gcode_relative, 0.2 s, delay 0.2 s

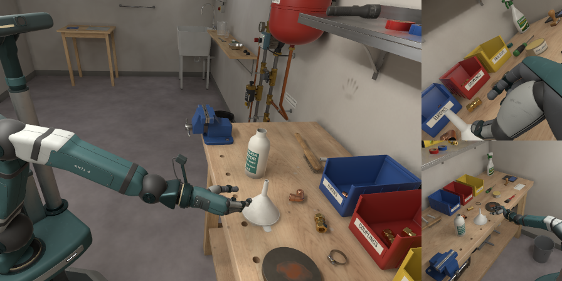R 598 398 993, 32 92 -22, 95 -32 1, 24, tips 15 20 124, 15 74 125, 6 43 74. Camera 846 -120 1488, -49 71 -50, 80 59 6

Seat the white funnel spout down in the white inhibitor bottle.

G91 G1 X0.0 Y0.0 Z0.0 A0.0 B0.0 C0.0 S24.3
